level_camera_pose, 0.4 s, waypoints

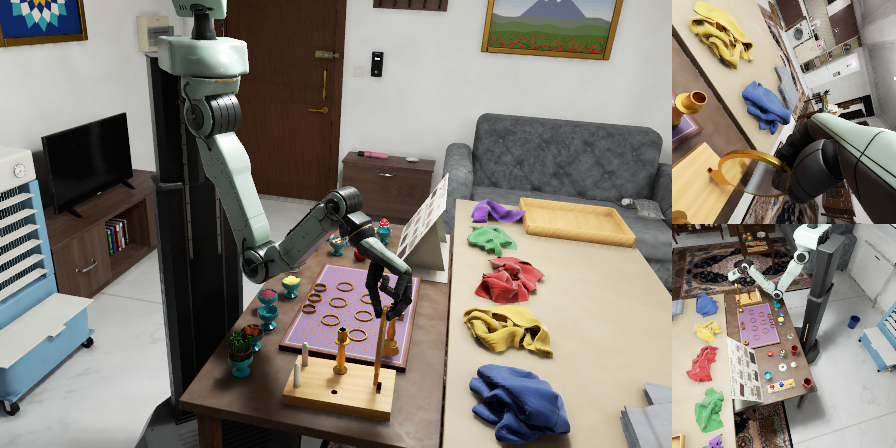R 141 628 1000, -8 88 -46, 98 -1 -19, 4, tips 20 43 148, 31 66 150, 8 66 150, -14 50 68. Base. Camera 1642, 2 39 92, 100 -5 0
R535657500492588454598499481004t500500500i500500500m500500500r500500500 B500500500

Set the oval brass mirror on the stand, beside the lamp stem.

R529651517491588454598500481000t503530487i497485493m500487493r500502499
